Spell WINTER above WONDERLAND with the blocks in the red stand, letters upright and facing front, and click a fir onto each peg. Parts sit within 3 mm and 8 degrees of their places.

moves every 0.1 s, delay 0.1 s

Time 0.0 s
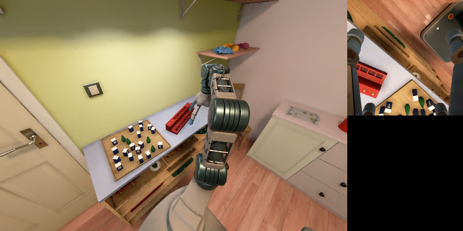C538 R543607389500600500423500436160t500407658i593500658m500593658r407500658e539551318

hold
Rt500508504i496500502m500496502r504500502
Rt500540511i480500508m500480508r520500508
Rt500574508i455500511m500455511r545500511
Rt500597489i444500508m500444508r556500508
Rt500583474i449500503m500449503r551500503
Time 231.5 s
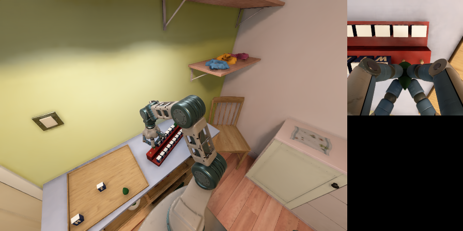C538 R466659378499600500402499479017t500482657i518500657m500518657r482500657e513560335

R500508500
hold
hold
hold
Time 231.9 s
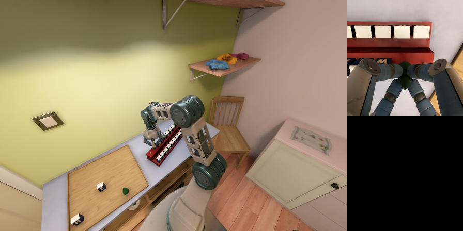C538 R466661378499600500402499479017t500482657i518500657m500518657r482500657e512560335

R500501500t500516491i475500485m500474484r526500484
R500503500500501501500t500520488i469500479m500468478r532500478
R500505500t500521488i468500479m500467478r533500478
R500505500t500520488m500467477
R500506500
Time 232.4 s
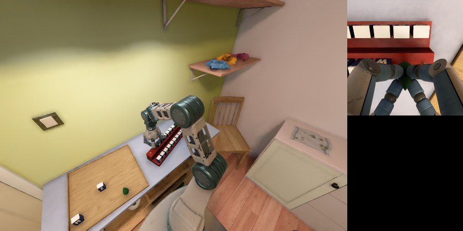C538 R465662378498600501402499480015t500483656i517500656m500517657r483500657e512560336

R500506500
R500506500
R500506500
R500506500
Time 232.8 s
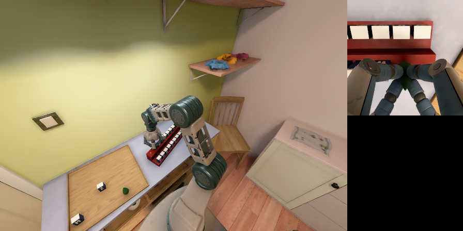C538 R465665378498600501402499480015t500483656i517500656m500517657r483500657e511561336

R500507500
R500509500
R500511500
R500513500
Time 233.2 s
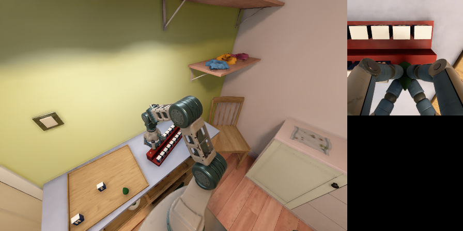C538 R465665379498600501402498480015t500483656i517500656m500517657r483500657e511561337

R499500501
hold
hold
hold
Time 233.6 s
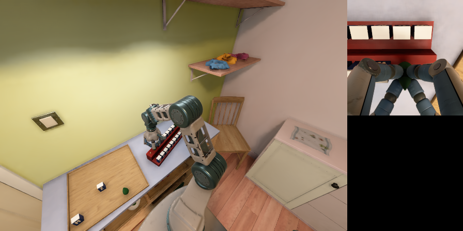C538 R465665379498600500402499480015t500483656i517500656m500517657r483500657e511561337

hold
hold
R500499499
R500498499
hold
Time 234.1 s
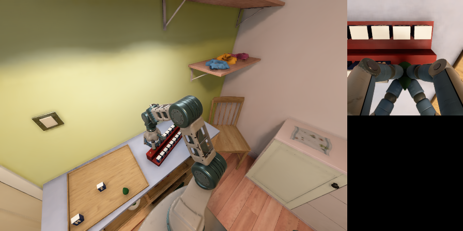C538 R465665378498600500402498480015t500483656i517500656m500517657r483500657e511561337

hold
R500500500
hold
hold
hold
Rt500513493i480500488m500479488r521500488
Rt500502499i496500498m500496498r504500498
Rt500498500i502500500m500502500r498500500
Rt500497500i503500500m500503500r497500500
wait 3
Rt500501500
R500497500t500499500i502500500m500503500r498500500
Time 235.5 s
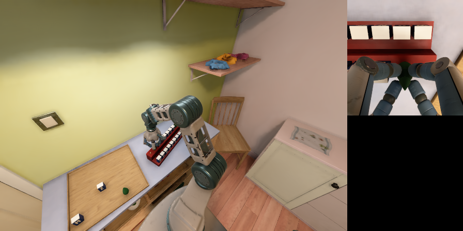C538 R465665379498600501402499480022t500479656i520500657m500520657r479500657e511561337

R500491499t500498501i503500500r497500500
R498481496
R494464488t500498501
R487451475i501500501
